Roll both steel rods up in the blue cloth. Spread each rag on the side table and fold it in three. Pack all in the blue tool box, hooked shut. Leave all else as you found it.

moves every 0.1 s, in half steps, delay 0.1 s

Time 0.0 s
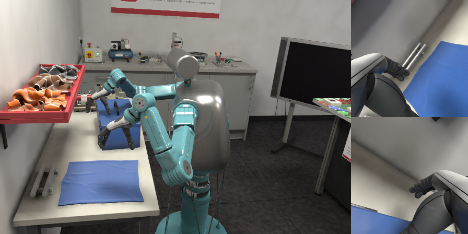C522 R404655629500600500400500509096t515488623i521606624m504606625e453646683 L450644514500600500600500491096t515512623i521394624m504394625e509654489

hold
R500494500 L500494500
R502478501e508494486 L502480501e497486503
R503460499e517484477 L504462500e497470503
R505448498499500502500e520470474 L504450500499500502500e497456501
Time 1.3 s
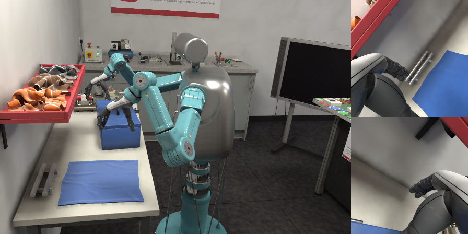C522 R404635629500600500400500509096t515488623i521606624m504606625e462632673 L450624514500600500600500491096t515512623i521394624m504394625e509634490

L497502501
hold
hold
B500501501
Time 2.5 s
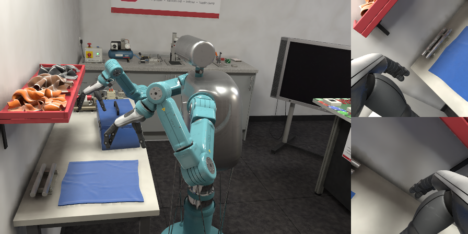C522 R407635583500600500400500497096t515488623i521606624m504606625e460632637 L466624475500600500600500503096t515512623i521394624m504394625e526634462

B488562538
B488558536
B490553533
B492545528
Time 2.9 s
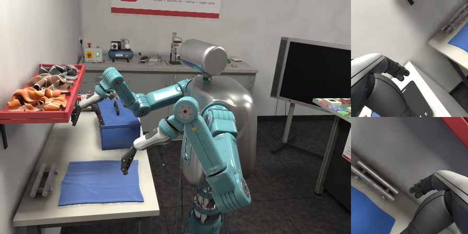C522 R415635540500600500401500486096t515488623i521606624m504606625e462632600 L487624439500600500599500514096t515512623i521394624m504394625e548634433

B494536522
B496525515
B498513508
hold
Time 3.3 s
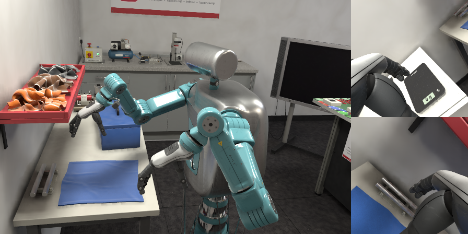C522 R422635518500600501402500480096t515488623i521606624m504606625e465632577 L499624421500600501598500520096t515512623i521394624m504394625e562634417

hold
hold
hold
hold
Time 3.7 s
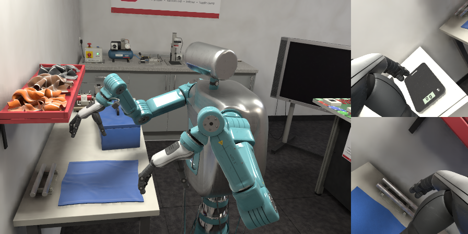C522 R421635518500600500402500480096t515488623i521606624m504606625e465632577 L499624422500600500598500520096t515512623i521394624m504394625e563634416

hold
hold
R494512499499500502500t500505501i500495501m500494500e495502511
R487526501500500504500t500511501i500489501m500489500e491506525
R479540504499500506500t500511501i500488501m500488500e488508536
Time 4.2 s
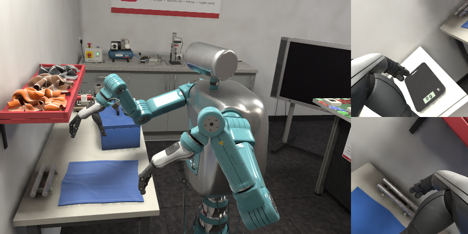C522 R421636518500600500402500480096t515489623i521604625m504605625e465632577 L499624422500600500598500520096t515512623i521394624m504394625e563634416

R472550503498500510500t500512500i500488500m500488500e488508543
R465560504497500512500t500512500i500489500m500488500e492514542
R459566504497500512500t500512500i500489500m500488500e499524532
R455566504495502511500t500513500i500489500m500488500
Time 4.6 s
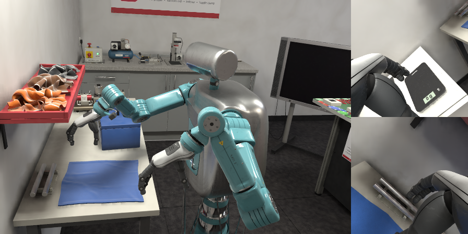C522 R415646518493600499402493480070t515504624i521589626m504590625e462634585 L499624422500600500598500520096t515512623i521394624m504394625e563634416

R455564504497502512500t500511500i500489500m500488500
R453558503498500510500t500510500i500488500m500488500
R449558502498500510500t500509500i500495500m500495500
R445556502498500510500t500502500i500495500m500495500
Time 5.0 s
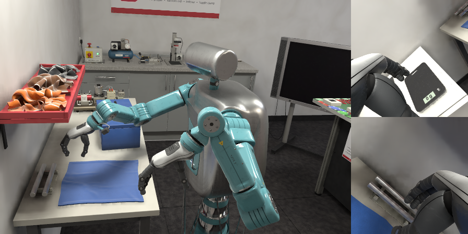C522 R405660519486599498403485481042t515518624i521575626m504575625e464640588 L499624422500600500598500520096t515512623i521394624m504394625e563634416

R444554499498500510500t500503500i500497500
R440550498496500509500m500499500
R441548496497500507500t501510498i500493498m500497499
R446542498499500508500t500501500i500499500m500499500
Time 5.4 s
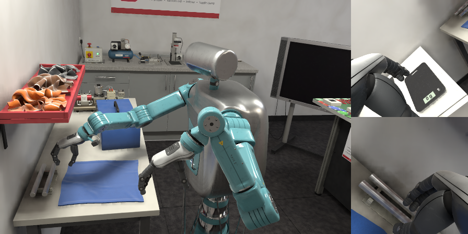C522 R393671519480598496404479481033t515522625i521570626m504570625e465642587 L499624422500600500598500520096t515512623i521394624m504394625e563634416

R454532495499498508500t499500500i500501500e499480478
R467520496t499497501e496476483
R478512499498500504500e497482488
R489506500e498494495
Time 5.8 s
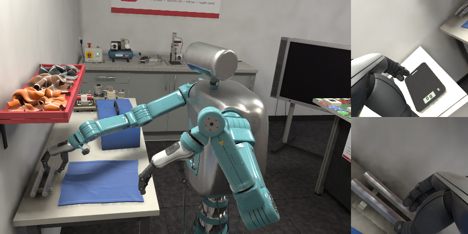C522 R383679518476597495405475481029t515525624i521569625m504569625e465638582 L499624422500600500598500520096t515512623i521394624m504394625e563634416

hold
hold
hold
hold
hold
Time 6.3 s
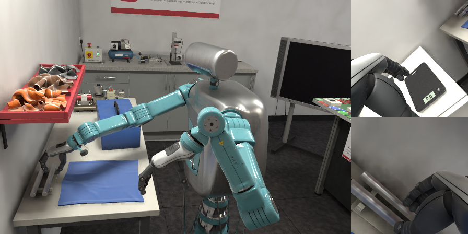C522 R381679518475597495405474481030t515524625i521569625m504569625e465638581 L499624422500600500598500520096t515512623i521394624m504394625e563634416

R500504500
R498508499501500498500
R496510498
R496510498501500498500
R498510499502500496500e499488493
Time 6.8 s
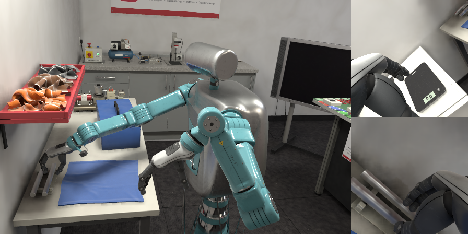C522 R381680518475597495405475481030t515524625i521569625m504569625e465637580 L499624422500600500598500520096t515512623i521394624m504394625e563634416

R497510501e497486492
R496512500501500498500e500488491
R496512498499500497500e503492488
R496512498e504492486
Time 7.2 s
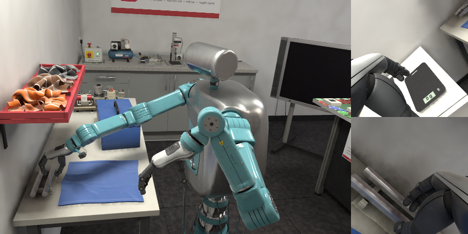C522 R381683518477597496405477481030t515524625i521569625m504569625e465635578 L499624422500600500598500520096t515512623i521394624m504394625e563634416

R498512499502500496500e505490483
R498512499502500496500
R496510498
R496510500501500498500
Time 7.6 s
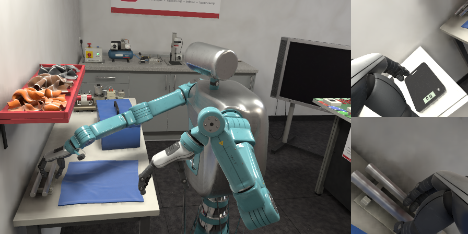C522 R380686518480598496404479481030t515524625i521569625m504569625e466633574 L499624422500600500598500520096t515512623i521394624m504394625e563634416

R496510498
R498510499499500497500
hold
hold
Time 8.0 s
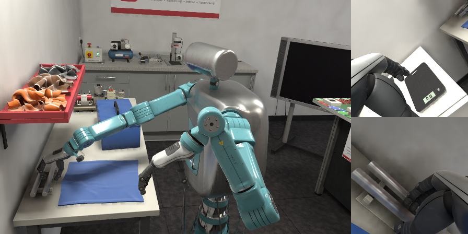C522 R379688518481598496404481481030t515524625i521569625m504569625e468631569 L499624422500600500598500520096t515512623i521394624m504394625e563634416

hold
hold
Rt500503500i500499500m500498500
Rt500506500i500495500m500495500
Rt500506500m500495500
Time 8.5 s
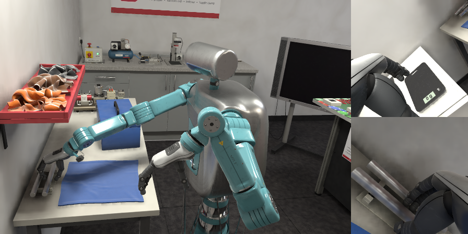C522 R379688518481598496404481481030t515524625i521569625m504569625e468631569 L499624422500600500598500520096t515512623i521394624m504394625e563634416

Rt500506500i500495500m500495500
Rt500505500i500495500m500499500
Rt500505500i500501500
Rt500503500i500501500
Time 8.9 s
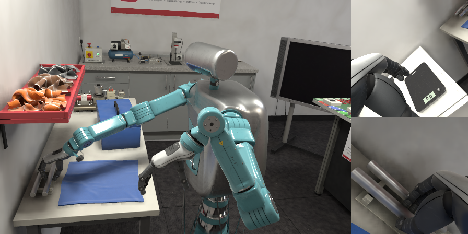C522 R379688518481598496404481481018t515531625i521564626m504564626e468630569 L499624422500600500598500520096t515512623i521394624m504394625e563634416

Rt501509497i500492498m500495498
Rt502520492i499483494m500490496
Rt504530486i499477491m500487495
hold
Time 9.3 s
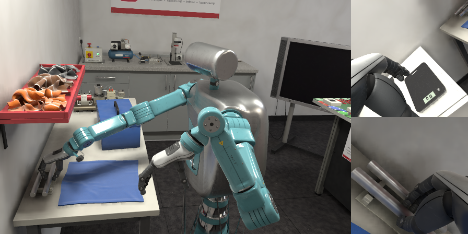C522 R379688518481598496404481481015t515534624i521563625m504564625e468631569 L499624422500600500598500520096t515512623i521394624m504394625e563634416

hold
R498488499
R501476498
R503464499e479494537
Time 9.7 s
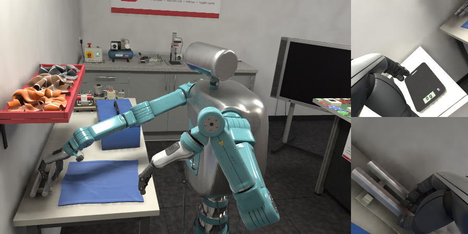C522 R379688518482598496404481481013t515535624i522563625m504563625e468631569 L499624422500600500598500520096t515512623i521394624m504394625e563634416

R510462502502500501500e474488543
R520468504502500496500e475488548
R534476506501500492500e477498551
R545482511501500492500e481504557
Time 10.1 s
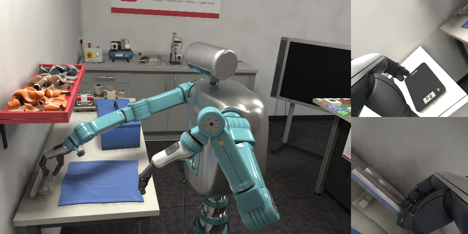C522 R381681518482598497404482481013t515534624i522562625m504563625e463629578 L499624422500600500598500520096t515512623i521394624m504394625e563634416

R557486514501500492500e485508559
R561490516502500490500e489510554
R557492514502500490500e491508544
R555498513502500490500e495508537
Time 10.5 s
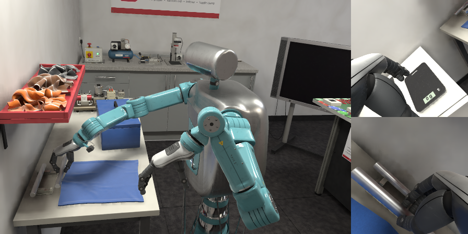C522 R393679521488599498403488481013t515534624i522562625m504563625e460631590 L499624422500600500598500520096t515512623i521394624m504394625e563634416

R556502512502500490500e499510532
R556508512501500492500e500512529
R552512512501500492500e502512525
R545516511502500490500e503512519
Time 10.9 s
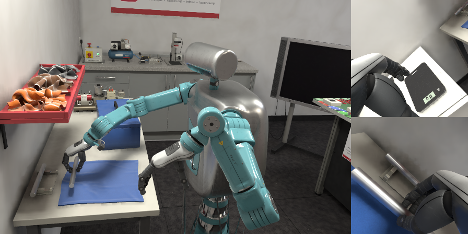C522 R403680523494600499402494480013t515535624i522562625m504563625e460634597 L499624422500600500598500520096t515512623i521394624m504394625e563634416

R540518509502500490500
R530522507501500494500
R521524503
R513520501
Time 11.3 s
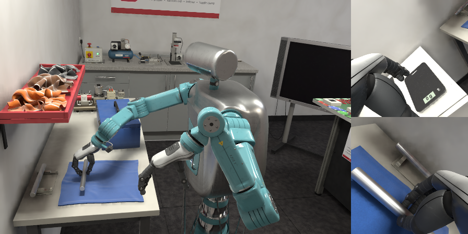C522 R413685526500600501402500480013t515535624i522562625m504563625e460637601 L499624422500600500598500520096t515512623i521394624m504394625e563634416

R506512501
hold
R502500501
hold
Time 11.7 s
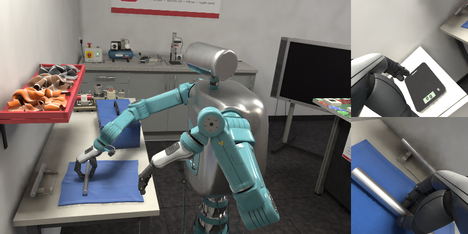C522 R415689526500600500402500480013t515535624i522562625m504563625e461639601 L499624422500600500598500520096t515512623i521394624m504394625e563634416

hold
hold
R500498500
R500500500
R500504500
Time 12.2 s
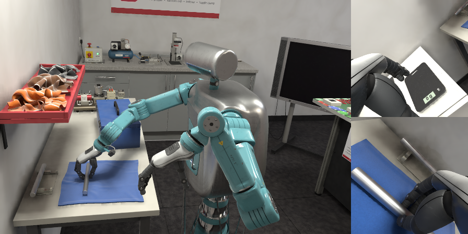C522 R415689526500600500402500480013t515535624i522562625m504563625e461639601 L499624422500600500598500520096t515512623i521394624m504394625e563634416

R500504500
R500504500
R502506501
R502506501
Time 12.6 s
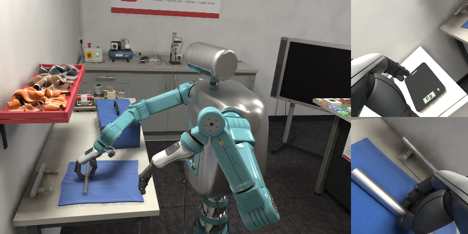C522 R415690526500600500402500480013t515535624i522562625m503563625e462640601 L499624422500600500598500520096t515512623i521394624m504394625e563634416

R500496500
hold
R500498500
hold
Rt502529487m501488495
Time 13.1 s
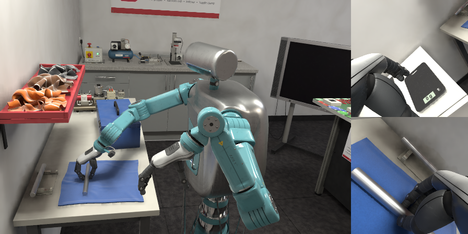C522 R415690526500600500402500480013t515535624i522562625m503563625e462640601 L499624422500600500598500520096t515512623i521394624m504394625e563634416

hold
R500502500t502522491i498484494m501491496
Rt501508498i499494499m500497499
Rt500499500i500501500m500501500
Rt500499500i501501500
Rt500499500i501502500m500502500
Rt500499500i500502500m500503500
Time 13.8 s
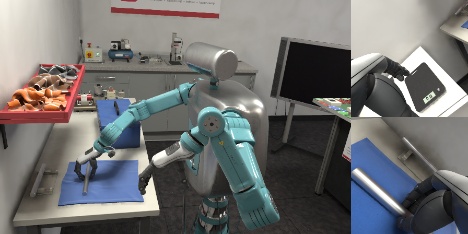C522 R415690526500600500402500480017t515532624i522564625m504564625e462640601 L499624422500600500598500520096t515512623i521394624m504394625e563634416

Rt500493500i500506500m500506500
Rt500491500i500506500m500505500
Rt500493500i500503500m500502500
Rt500497500i499500500
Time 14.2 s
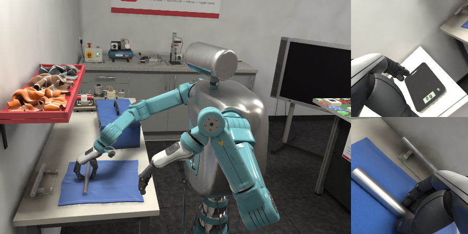C522 R415690526500600500402500480027t515527625i522569625m504569625e462640601 L499624422500600500598500520096t515512623i521394624m504394625e563634416

hold
hold
hold
hold
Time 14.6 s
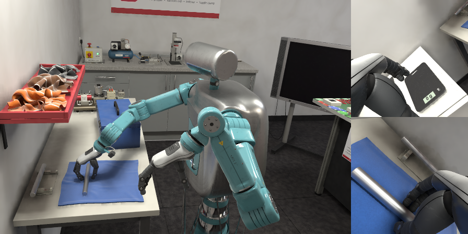C522 R415690526500600500402500480030t515524624i521569625m504569625e462640601 L499624422500600500598500520096t515512623i521394624m504394625e563634416

R502486501
R502472501
R500460500499500502500
R496456500498502504500
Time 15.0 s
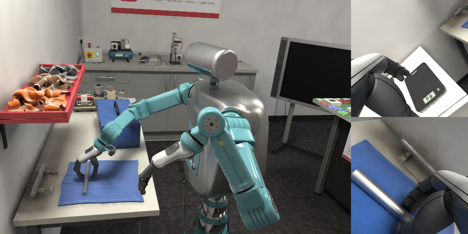C522 R415688526500600500402500480030t515524624i521569625m504569625e461639602 L499624422500600500598500520096t515512623i521394624m504394625e563634416

R482456496498500510500
R465458491495500515500
R445466487496500520500
R435476484496500520500
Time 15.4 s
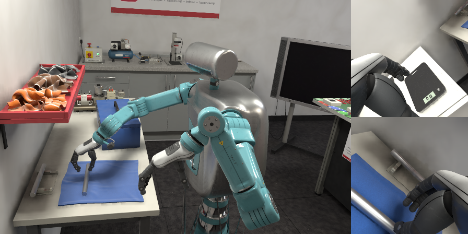C522 R411678525493600498402493481030t515524624i521569625m504569625e460635602 L499624422500600500598500520096t515512623i521394624m504394625e563634416

R433486484496500518500e498486475
R435494484496500518500e499488473
R437502485497500516500
R438504486498500514500
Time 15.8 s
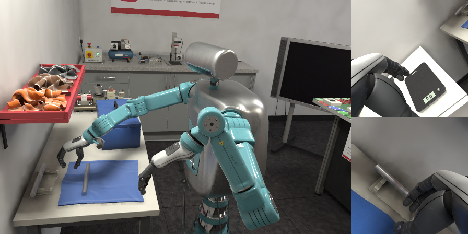C522 R397675522480598496404480481030t515524624i521569625m504569625e459633596 L499624422500600500598500520096t515512623i521394624m504394625e563634416

R445504487497500512500
R455506489497500512500
R468506493
R480506496498500505500
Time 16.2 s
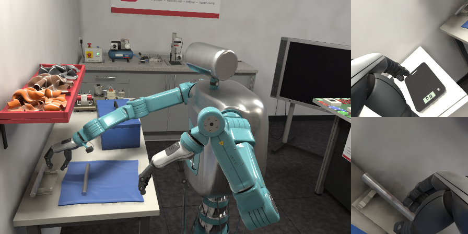C522 R385675519472596495406471482030t515524624i521569625m504569625e461632589 L499624422500600500598500520096t515512623i521394624m504394625e563634416

R490502498
hold
hold
R500500500 B501500500
B509500500
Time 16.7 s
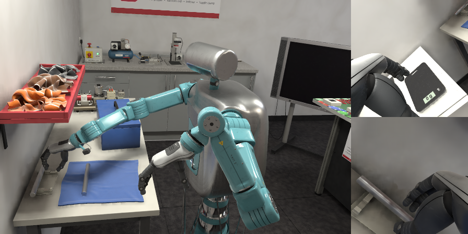C522 R382676519470595494407469482030t515524624i521569625m504569625e461632587 L499624422500600500598500520096t515512623i521394624m504394625e563634416

B521500500
B527500501
B522500501
hold
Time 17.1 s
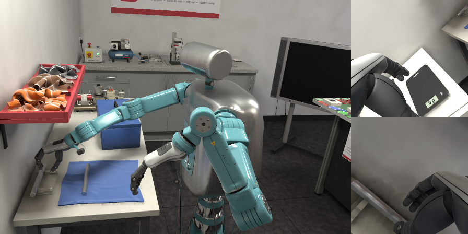C522 R375676517470595493407469482030t515524624i521569625m504569625e454632586 L492624420500600500598500520096t515512623i521394624m504394625e556634415

hold
hold
hold
R496504498
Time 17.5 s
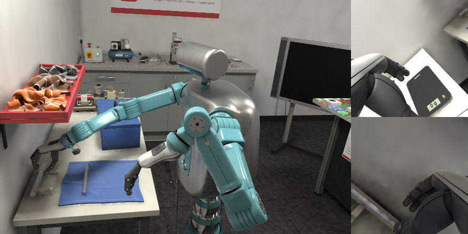C522 R373676516469595493407469482030t515524624i521569625m504569625e452632585 L491624420500600500598500520096t515512623i521394624m504394625e554634414

hold
hold
hold
hold
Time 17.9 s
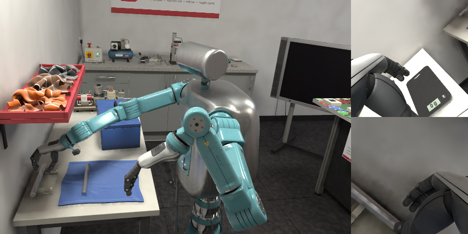C522 R373676516470595493407469482030t515524624i521569625m504569625e452632585 L490624420500600500598500520096t515512623i521394624m504394625e554634414

R500502500
R498506499
R498510499
R497512501499500502500
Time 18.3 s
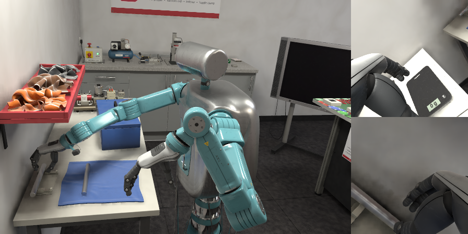C522 R373677516470595493407469482030t515524624i521569625m504569625e452632584 L490624420500600500598500520096t515512623i521394624m504394625e554634414

R498512499
R496510500
R496510498501500503500
R496512500
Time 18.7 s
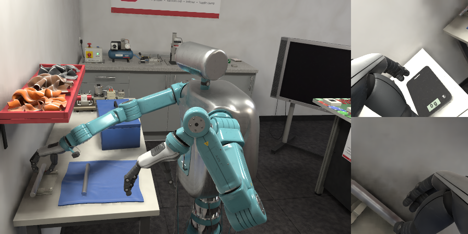C522 R372679516469595493407468482030t515524624i521569625m504569625e452633584 L490624420500600500598500520096t515512623i521394624m504394625e554634414

R498512499
R497512501
R496512500499500502500
R496512498
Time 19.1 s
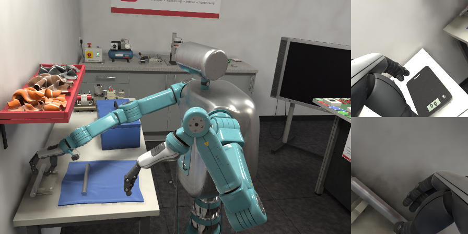C522 R371681516468594494407467482030t515524624i521569625m504569625e453634582 L490624420500600500598500520096t515512623i521394624m504394625e554634414

R496510498
R498510499
R497510501499500502500
R497512501
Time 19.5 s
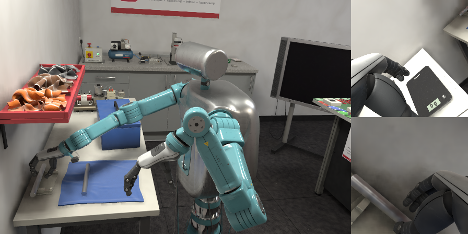C522 R371684516467594493408466482030t515524624i521569625m504569625e454635581 L490624420500600500598500520096t515512623i521394624m504394625e554634414

R496512500501500503500
R496512498
R498512499
R498512499e502496495
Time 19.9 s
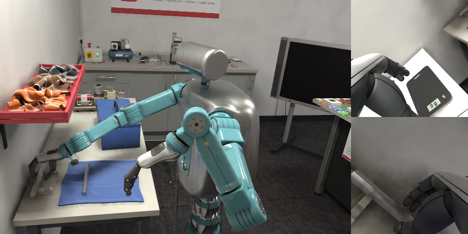C522 R370686516466594493408465482030t515524624i521569625m504569625e455636580 L490624420500600500598500520096t515512623i521394624m504394625e554634414

R497510501499500502500e498494495
R496506498e500494496
Re502498496
hold
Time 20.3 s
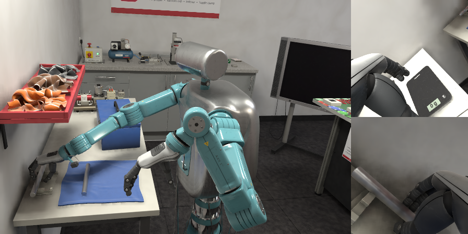C522 R369688516465593493408464482030t515524624i521569625m504569625e455636578 L490624420500600500598500520096t515512623i521394624m504394625e554634414

R500500500
hold
Rt500506500i500495500m500495500
hold
Rt500506500i500495500m500495500
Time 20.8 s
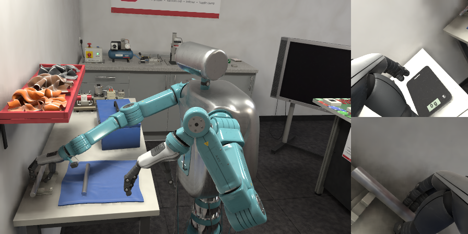C522 R369688516465593493408464482029t515525625i521568626m504568625e455636578 L490624420500600500598500520096t515512623i521394624m504394625e554634414

Rt500505500i500499500m501500500
Rt500504500m500501500
Rt500505500
Rt500505500
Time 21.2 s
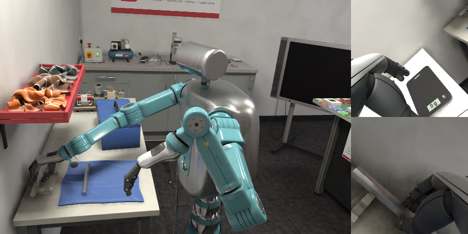C522 R369688516465593493408464482019t515532625i521566626m504566626e455636578 L490624420500600500598500520096t515512623i521394624m504394625e554634414

Rt500505500
Rt501509497i500491498m500495499
Rt502521492i499483495m501491497
Rt504530485i499477491m501488495
hold
Rt504530485i499477491m500488495
R502494501
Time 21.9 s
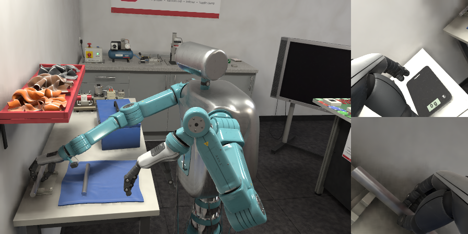C522 R369689516465593493408464482014t515536624i521564625m504565625e455636578 L490624420500600500598500520096t515512623i521394624m504394625e554634414

R502482501
R504468502
R508454501
R518456504
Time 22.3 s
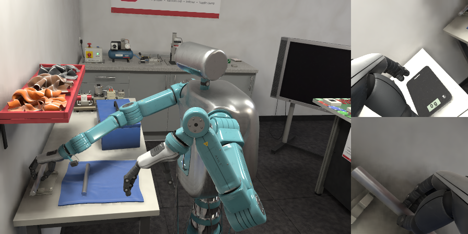C522 R369686516465593493408464482014t515535624i521563625m504564625e454635580 L490624419500600500598500520096t515512623i521394624m504394625e554634414

R528466506502500496500
R538478508501500492500
R550482511502500490500
R562486514502500490500e490496543
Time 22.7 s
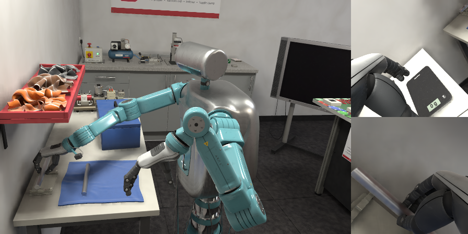C522 R375679517467594494407467482014t515535624i521563625m504564625e451633588 L490624420500600500598500520096t515512623i521394624m504394625e554634414

R568488515502500490500e491496544
R570492515502500490500e496500540
R570494515502500490500e498504534
R568494515502500490500e500504530
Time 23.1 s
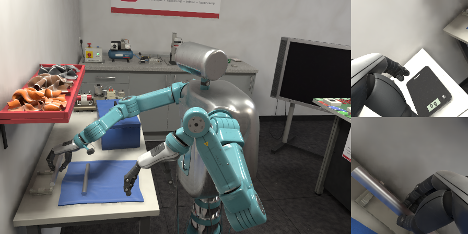C522 R389678520474596495405473481014t515535624i521563625m504564625e450634597 L490624420500600500598500520096t515512623i521394624m504394625e554634414

R566498514502500490500e499504526
R564500513502500490500e501504522
R566502514501500492500e502506521
R566502514501500492500e503508519
